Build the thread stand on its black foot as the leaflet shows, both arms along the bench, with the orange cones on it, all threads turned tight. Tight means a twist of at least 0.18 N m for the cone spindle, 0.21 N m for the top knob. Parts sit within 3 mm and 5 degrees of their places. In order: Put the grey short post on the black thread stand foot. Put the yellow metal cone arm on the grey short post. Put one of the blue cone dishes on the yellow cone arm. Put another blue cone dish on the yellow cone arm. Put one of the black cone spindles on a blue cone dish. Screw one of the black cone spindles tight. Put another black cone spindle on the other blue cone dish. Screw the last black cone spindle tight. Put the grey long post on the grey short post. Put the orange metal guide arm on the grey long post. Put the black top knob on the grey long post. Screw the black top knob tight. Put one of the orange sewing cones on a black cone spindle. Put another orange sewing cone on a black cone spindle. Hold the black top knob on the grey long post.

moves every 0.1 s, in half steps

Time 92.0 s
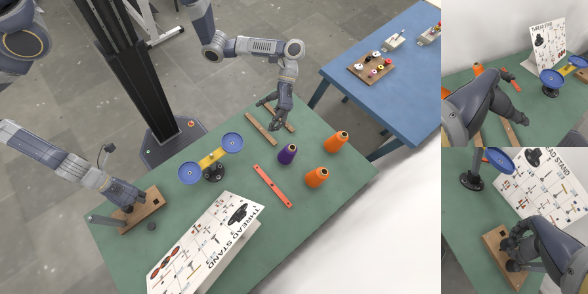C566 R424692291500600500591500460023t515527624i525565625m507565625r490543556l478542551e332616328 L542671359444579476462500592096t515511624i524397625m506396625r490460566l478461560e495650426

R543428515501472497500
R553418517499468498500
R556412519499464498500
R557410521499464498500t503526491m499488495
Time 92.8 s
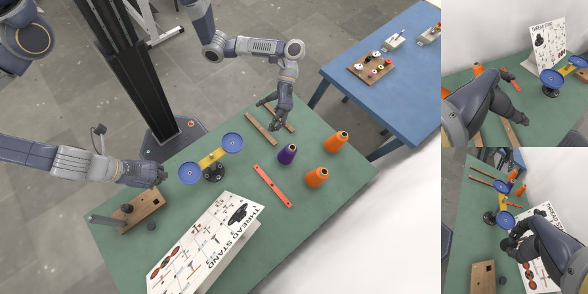C566 R449659299502600501599498513023t515527624i525565625m506565625r490543556l478542551e345595301 L542671359444579477462500592096t515511624i524397625m506396625r490460566l478461560e495650426

R556490519499464498500
R556506519499464498500e568514465
R557516521501464497500e570520470
R555516522501464497500
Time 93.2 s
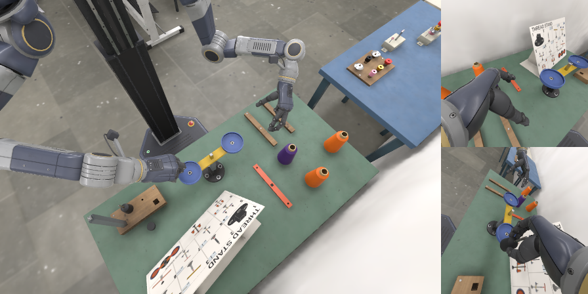C566 R462661303503600501592497540023t515527624i525565625m506565625r490543556l478542551e360598293 L542671359444579477462500592096t515511624i524397625m506396625r490460566l478461560e495650426

R552514520499466498500
R546512518499470498500
R535510515499476498500
R521506509499484498500
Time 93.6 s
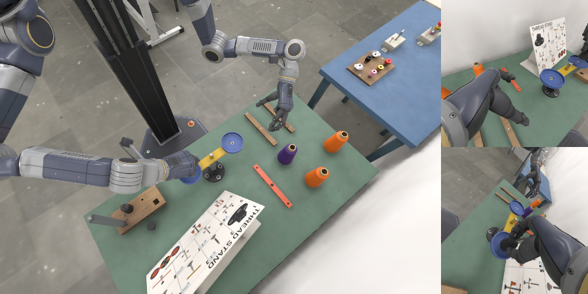C566 R472664306503600502581496559023t515527624i525565625m506565625r490543556l478542551e374602290 L542671359444579477462500592096t515511624i524397625m506396625r490460566l478461560e494650426

R509502504
R504500503500498500500
Rt504525491
hold
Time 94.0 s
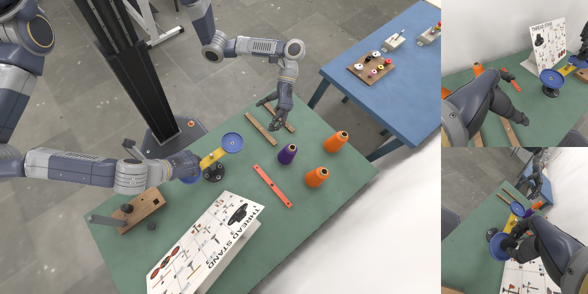C566 R473664306503600502580497560023t515527624i525565625m506565625r490543556l478542551e376603290 L542671359444579477462500592096t515511624i524397625m506396625r490460566l478461560e494650426

hold
R498500501
R496504502
R497508504
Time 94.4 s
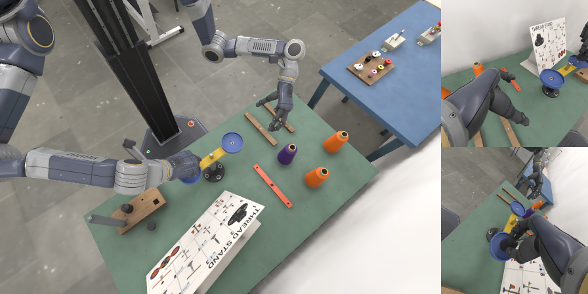C566 R473665306503600502580496560023t516527624i525565625m506565625r490543556l478542551e376603290 L542671359444579477462500592096t515511624i524397625m506396625r490460566l478461560e494650426

R499510503
R498510501e504500500
R498508501
R498508501499500498500
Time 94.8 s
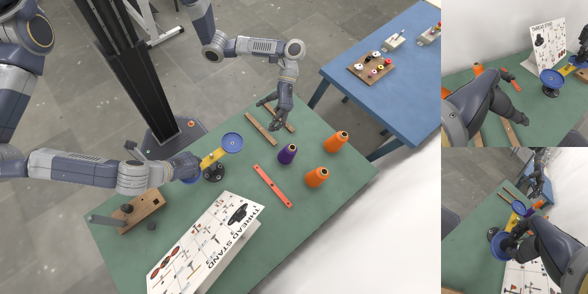C566 R473667306503600502580496560023t516527624i525565625m506565625r490543556l478542551e376604290 L542671359444579477462500592096t515511624i524397625m506396625r490460566l478461560e494650426

R496510500501500497500
R495508498503500496500
R496506500504500495500
R497504499
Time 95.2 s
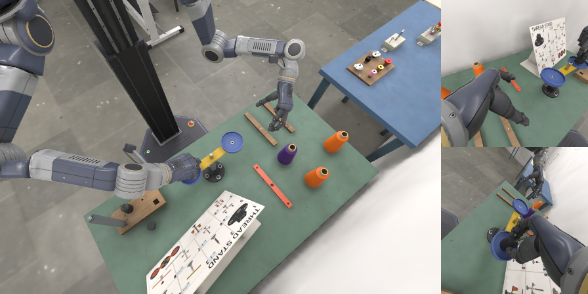C566 R472669306506600504580493560023t516527624i525565625m506565625r490543556l478542551e375607291 L542671359444579477462500592096t515511624i524397625m506396625r490460566l478461560e494650426

R498502501
hold
hold
R498502501501530502500t502520494i497489497m500492497
R498502501502560504500t501507498i499496499m500497499e468480499
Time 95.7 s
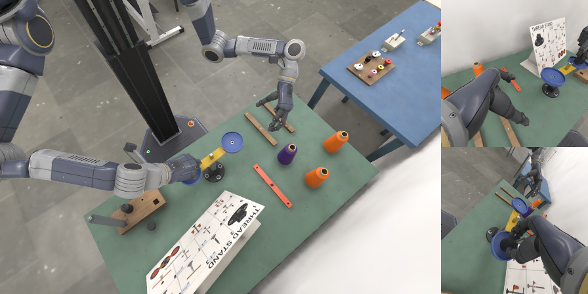C566 R472669306506600504585493552023t516527624i524565625m506565625r490543556l478542551e373607292 L542671359444579477462500592096t515511624i524397625m506396625r490460566l478461560e494650426

R496500502504568503500t500501500i501500500m500499500e469484501
R497500504505568502500t500501500i501500500m500499500e469524519
R500500504505570502500t500502500i499500500m500501500r500497507l501498506e475562537
R501498502504570503500t501508499i498497500m500498500r500497510l501497508
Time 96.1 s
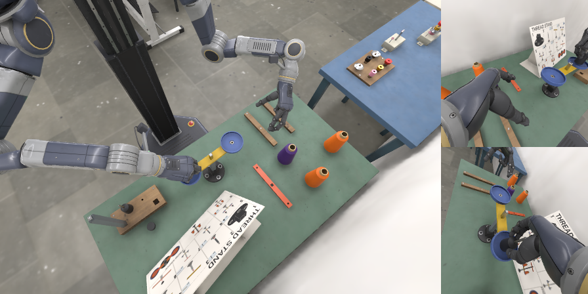C566 R472670306506600504600494503026t514524624i525566625m506566625r490542557l478541552e366611296 L542671359444579477462500592096t515511624i524397625m506396625r490460566l478461560e494650426

R501500502504578503500t502514497i498494498m500495498r500499506l501499505e502586554
R500500500504588503500t503519495i498491497m500492497r500501498l500501499
R500498500505598504500t504517496r500500497l501501497
R500498500505606504500t504516496i499492498m500493498r500500497e574584560
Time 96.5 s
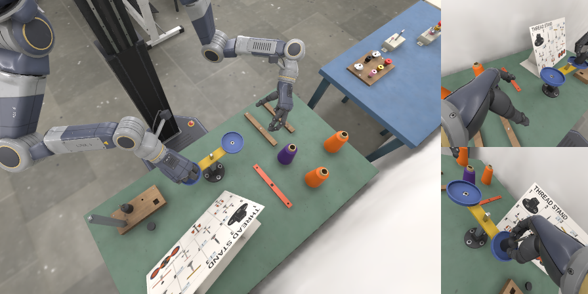C566 R472669306506600504581497441024t514526624i524565625m506565625r490541561l479540555e370631309 L542671359444579477462500592096t515511624i524397625m506396625r490460566l478461560e494650426

R498500501505608504500r500501497l500501498
R498500501507608505500t503515496r500501497l500500498e606540535
R496502502507610505500t501508499i499496499m500497499r500500499l500500499
R496502502506610506500t499500500i499500500m500500499r500499502l500500501e613502515
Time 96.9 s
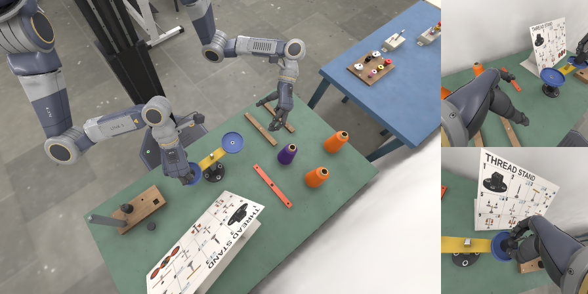C566 R473669306507600504511503401024t515526624i524566625m507565625r490541558l478541553e392641318 L542671359444579477462500592096t515511624i524397625m506396625r490460566l478461560e495650426

R496502505506584506500t500498500i500501500m500502500
R495502507505538504500t501497500i500503500m500503500l501500501
Rt501497500i500504500m500503500
Rt501495500i500506500m500506500r500500502l500500501
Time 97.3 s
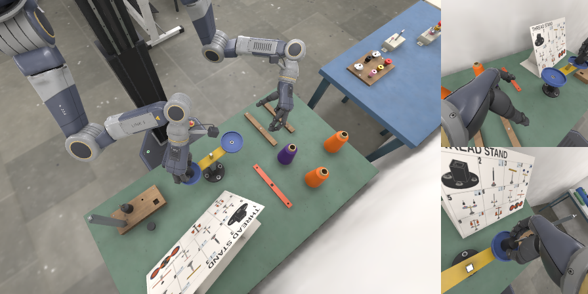C566 R472669306506600504473506404031t514523624i524569626m507569625r490541560l479541554e402640319 L542671360444579477462500592096t515511624i524397625m506396625r490460566l478461560e494650426

R496500500499476498500t500497500i500505500l500498503
R497500499496434497500r500500504e436506492
R497498499495406496500r500500502l501499503
R496498502494396494500r500500502e396494489
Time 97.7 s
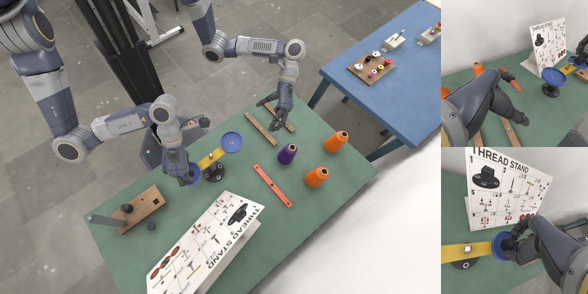C566 R472670306506600505516504401039t515520624i524574626m507574625r490540564l479539558e390641318 L542671360444579476462500592096t515511624i524397625m506396625r490460566l478461560e494650426

R498498501492394493500r500500502l500500502e395474475
R498498501493394495500
R498498501494398494500e419434448
R499500503494402494500
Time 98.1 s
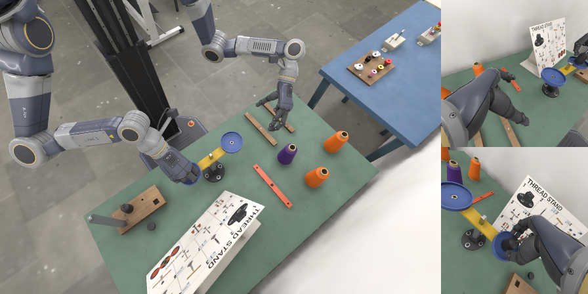C566 R472670307506600504582497444039t515520624i524574626m507574625r490540566l478539559e370632310 L542671360444579476462500592096t515511624i524397625m506396625r490460566l478461560e495650426

R496500502495408496500
R497498499497418495500
R499496498497428495500
R501496497495432496500
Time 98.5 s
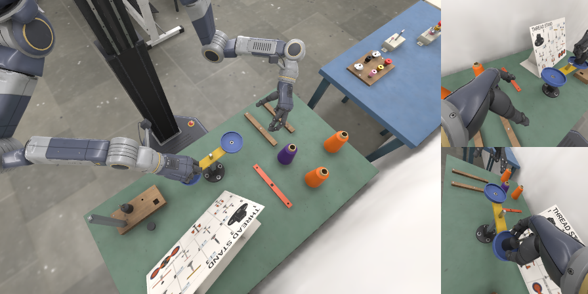C566 R472670307506600504600494504039t515520624i524574626m507574625r490540566l478539560e365613297 L542671359444579477462500592096t515511624i524397625m506396625r490460566l478461560e495650426

R502496499496430497500
R502496499496428497500
R501498502497420495500t500505500i500494500m500495500
R499498503494406494500
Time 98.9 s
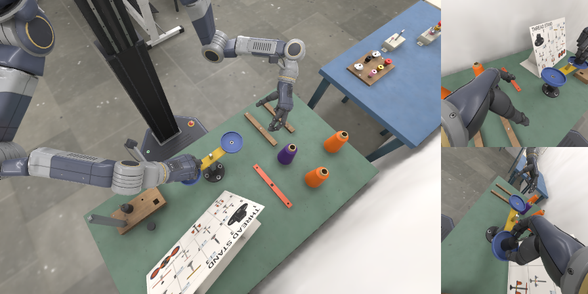C566 R472670306506600504582493557037t515521624i524572626m507573625r490540566l478539560e373610293 L542671359444579477462500592096t515511624i524397625m506396625r490460566l478461560e494650426

R499498503495418496500t500505500i500494500m500495500
R501498502498458496500t500504500i500496500m500496500
R499500503500510500500t501504499i499497499m500498499e493496499
R496500502502562504500t502519495i499490497m499492497r500500498l501501498e449498507
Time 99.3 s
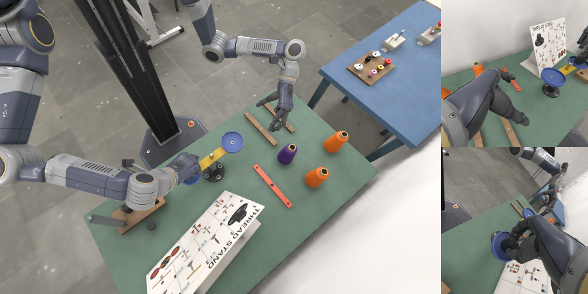C566 R472670306507600505556492582027t515525625i524567626m507567625r490540566l478539560e381610292 L542671359444579477462500592096t515511624i524397625m506396625r490460566l478461560e494650426

R496498500505590504500t504531488i498485495m499486494r500500497
R498498501506588503500l501501497e441492509
R498500501506580503500t504527490r500500497e458504514
R499500503506576503500t503525492r500500497l500500498e466548537
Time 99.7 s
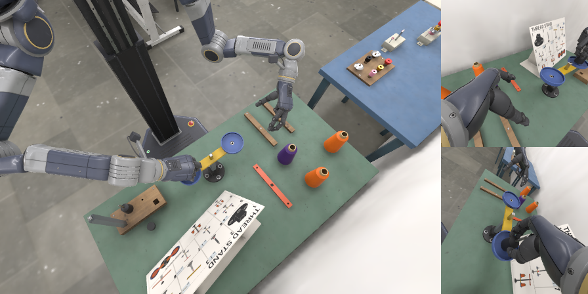C566 R472670306506600504594493534023t514528624i524566625m506567625r490541563l479540557e368610295 L541670360444579476462500592096t515511624i524397625m506396625r490460566l478461560e494650426

R500498504504576503500t503523493i498487497m500488496r500500497l500500498e477572549
R501498502504578503500t503518494i498490497m500491497r500500497l500500498
R500498500505584504500t503515496i498492498m500493498l500501498
R497498499506592506500t502510498i499494499m500495499r500501497l500501498
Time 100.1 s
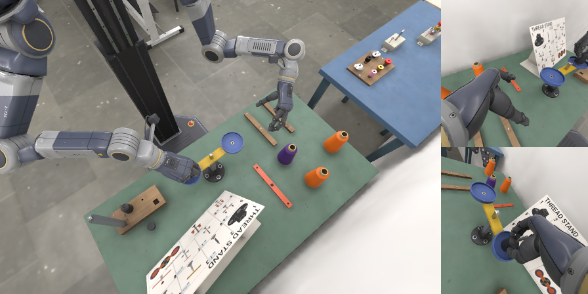C566 R472670307506600505594496468024t514527624i524565625m506567625r490540559l479540554e366627307 L542671359444579477462500592096t515511624i524397625m506396625r490460566l478461560e495650426

R499500498506600506500t502509498l500501498
R498500501506604506500i499494499l500501498
R496500502506606506500t502509498i499495498m499496498r500501499e594546542
R496504502507606508500t502508499i499496499m500497499
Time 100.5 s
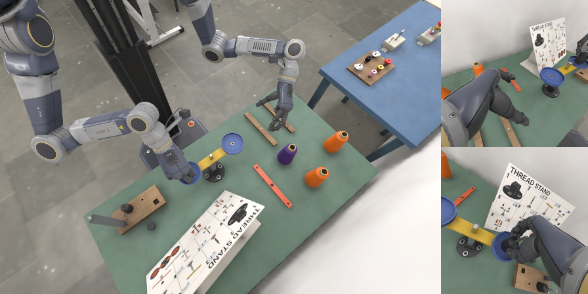C566 R472669306507600505544501410025t514526624i524565626m506567625r490542557l478542551e382642319 L542671360444579477462500592096t515511624i524397625m506396625r490460566l478461560e495650426

R496504502507606508500t501504499i500498499m500499499e610506508
R495502503507604508500t500500499i500501500m501500500r500499500l500500501
R496500505505574504500t500499500i500502500m500502500
R497500506502530504500t500498500i500503500m500503500
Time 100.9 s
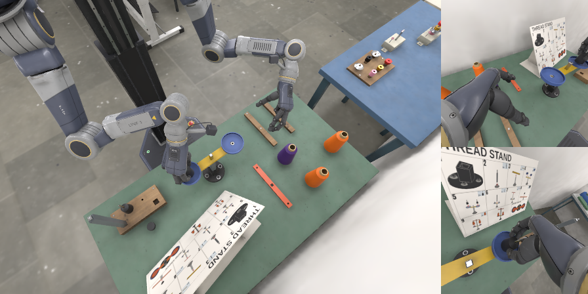C566 R472669306507600504475506403028t514524624i524566626m507568625r490541557l478542552e402642322 L542671359444579477462500592096t515511624i524397625m506396625r490460566l478461560e494650426

Rt500496500i500504500m500504500
Rt501495500i500508500m500506500r500500503l500500501
Rt501497500i500506500m500504500r500499503l501498505
hold
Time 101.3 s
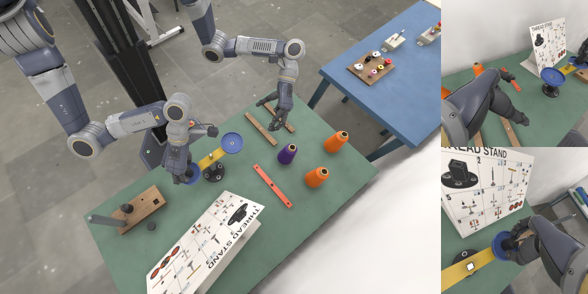C566 R472669307506600504473506404039t514520624i524574626m507574625r490541559l478541554e403642321 L542671360444579476462500592096t515511624i524397625m506396625r490460566l478461560e494650426

Ri499500500r500500505l500499502
R496500500r500500505l500500502
R494500501500488500500
R496500500498448496500e449506494
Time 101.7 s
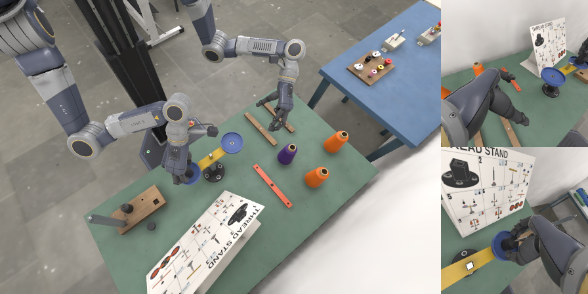C566 R472670307506600504474506404039t515520624i524574626m507574625r490540564l478540557e401642322 L542671360444579476462500592096t515511624i524397625m506396625r490460566l478461560e494650426

R497500499495410496500r500500502l500500501
R496498500493396495500l500500501e396502498
R496498502493396495500e396486489
R498498501494396494500l501499501
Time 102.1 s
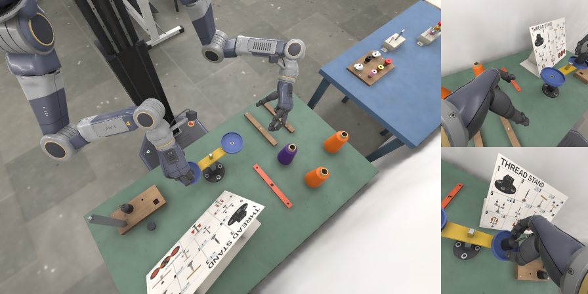C566 R472670307505600504548501412039t515520624i523574626m507574625r490540566l478540559e381642320 L542670360444579476462501592096t515511624i524397625m506396625r490460566l478461560e494650426

R500498500494396494500e412448452
R498498501494398494500
R496500502495404496500
R497498499497412495500
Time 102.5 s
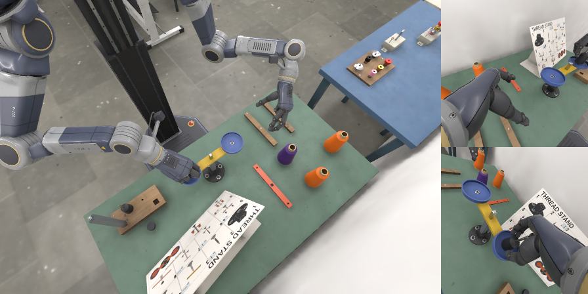C566 R471670307505600504596496472039t515520624i523574626m507574625r491540566l479539560e366627307 L542671359444579476462500592096t515511624i524397625m506396625r490460566l478461560e495650426

R499498498497420495500
R501496497497424495500
R500496500495424496500
R500496500495422496500i500499500
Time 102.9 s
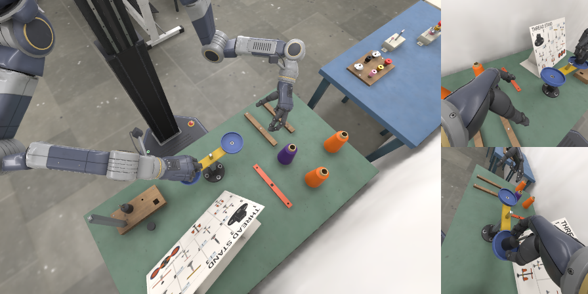C566 R471670307505600504595494531039t515520624i523574626m507574625r491540566l479539560e368614297 L542671359444579477462500592096t515511624i524397625m506396625r490460566l478461560e495650426

R500498500497414495500t500505500i500495500m500495500
R501498502494404494500i500495500
R501498502497424495500i500494500e570488482
R501498502499466498500t500503500i500495500m500495500
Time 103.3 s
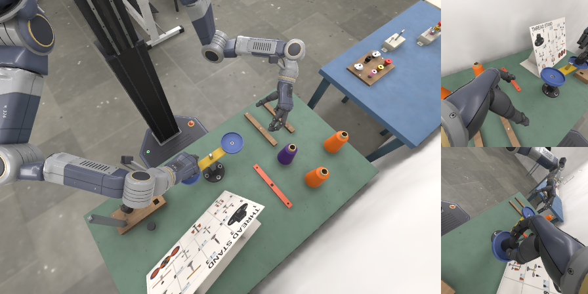C566 R471670306506600505558492581030t515524624i523569626m507570625r491540566l479539560e381612293 L542671359444579477462500592096t515511624i524397625m506396625r490460566l478461560e494650426

R498498501500522500500t500503500
R496498502502572504500t500501500i500499500m499500500e438510516
R496500500505592504500t502516496i499493498m499495498r500500498l500501499
R498500501506588503500t504528491i498487496m499488495r500500497l500500497
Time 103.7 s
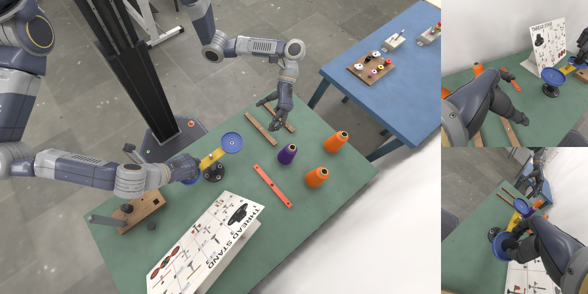C566 R471670306505600504586493551026t514526624i523566626m506568625r491540566l479539559e371614295 L542670360444579476462500592096t515511624i524397625m506396625r490460566l478461560e494650426

R499498503506582503500t504528490i498486495m500486494e457522526
R499498503505580504500t503525491i498485495m500485494r500500497l501500497e470538532
R499498503504578503500t503523493i498486496m500486495r500500497
R498498501504580503500t503520494i499488497m499487496l501501498
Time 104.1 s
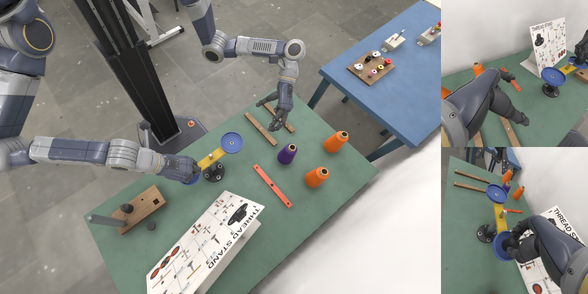C566 R472670307506600505600495493023t514528624i524565625m507568625r491540562l479539556e364621302 L542671359444579477462500592096t515511624i524397625m506396625r490460566l478461560e495650426

R497498499505588504500t503517495i499490497m499490497r499500497l500500498
R499498498505596504500t502513497i499492498m500492498l500500498
R499500498506602506500t501509498i498494498m500494498r500500497l500500498
R497500499506606506500t500507498i499495498m500495498r500501497l500501498e588556552
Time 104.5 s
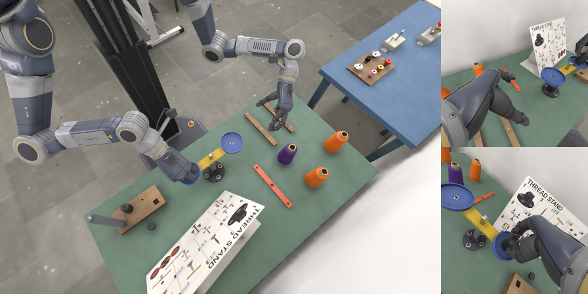C566 R472670307507600505570499429024t515527624i524565626m506567625r490540559l479540553e373639317 L542671360444579477462500592096t515511624i524397625m506396625r490460566l478461560e495650426

R496500497506606506500t501506499i499496499m500496499r500501498
R495502498506606506500t500504499i499498499m500498499e607514512
R494502501507606508500t500502500i500499500m500499500r500500501l500500501
R496500500506594506500t499500500i500501500m500501500r500499501l500499501
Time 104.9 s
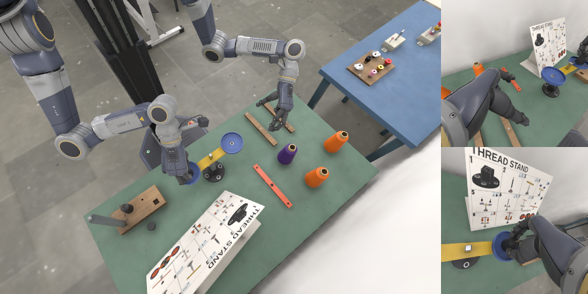C566 R472670306507600505506505400026t515526624i524565625m507567625r490541557l479541552e396643322 L542671360444579477462500592096t515511624i524397625m506396625r490460566l478461560e495650426

R496498502502556504500t500499500i500502500m500503500
R496498502500508500500t500498500i500504500m500504500
R496500500496452497500t501496500i500505500m500505500r500500501e457502492
R496500500495412496500t500495500i500507500r500500503l501499502
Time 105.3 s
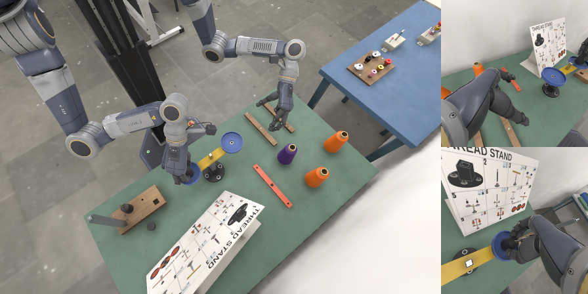C566 R472670306507600505480506402031t515524625i524568625m507571625r490540558l478540553e398643321 L542671360444579477462500592096t515511624i524397625m506396625r490460566l478461560e494650426

R496500502495398496500r500500503l501498503e399504503
R498498501493394495500t500498500l500500505e399492494
R501498502493394495500r500500502e401474477
R499498503494394494500r500500502
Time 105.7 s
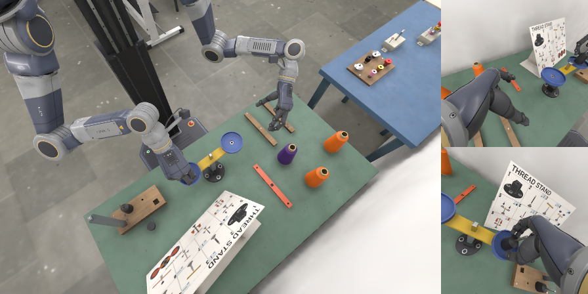C566 R472670306505600504563500422040t515519624i524574625m507574625r490540562l478539558e376641319 L542671360444579476462500592096t515511624i524397625m506396625r490460566l478461560e494650426

R498498501494398494500i500499500r500500502l500500502e427432437
R498500501494404494500r500500502
R498498501497412495500r500500502
R497496499497418495500
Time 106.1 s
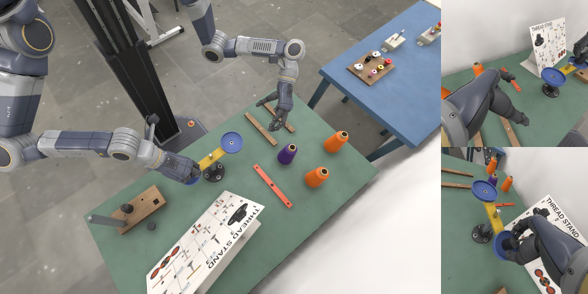C566 R471670307505600504599496485039t515519624i524574625m507574625r490539565l478539559e365624305 L542671359444579477462500592096t515511624i524397625m506396625r490460566l478461560e495650426

R500498500497422495500r500501501
R500498500497424495500
R500496500497422495500
R501496502495416496500t500506500i500495500m500495500
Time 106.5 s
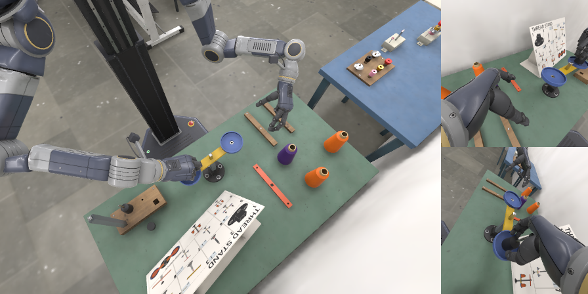C566 R471670306505600504593494536039t515519624i524573625m507574625r490540566l478539559e370614296 L542671359444579477462500592096t515511624i524397625m506396625r490460566l478461560e494650426

R501498502494404494500
R501498502497420495500t500505500i500495500m500494500
R501496502498462496500t500505500i500496500m500495500
Rt500508498i499496499m500496498
